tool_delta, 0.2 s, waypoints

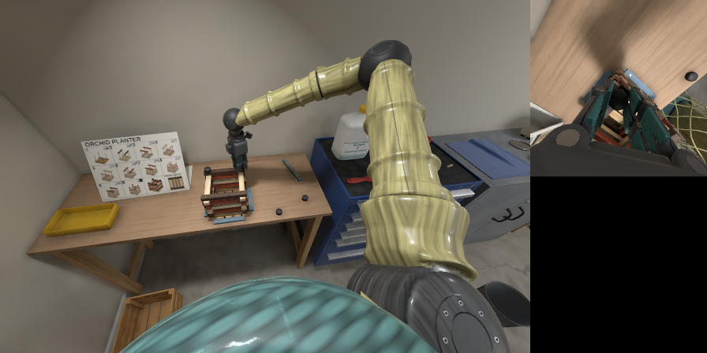R -117 603 656, 0 100 0, 56 0 -83, 27. Base. Head -27 46. Camera 780, 0 72 69, 100 0 0

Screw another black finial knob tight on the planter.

R498500502500500552473 B500500500
